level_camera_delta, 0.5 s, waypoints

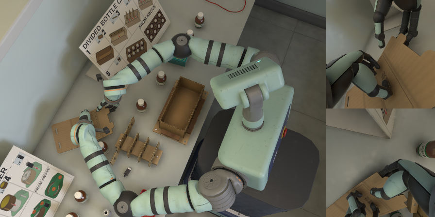R -249 1278 469, -72 62 -30, 58 78 23, 22, tips 13 22 104, 18 57 105, 3 57 105. L -298 1312 425, 5 100 3, 37 1 -93, 21, tips 14 -16 91, 13 -63 92, 5 -37 62. Base. Camera 1326, 0 94 35, 100 0 0

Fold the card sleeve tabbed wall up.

R497499487500500500488t500500500i499498500m500499501 L505522502500500499499t500499500i500501500m500500499 B500500500
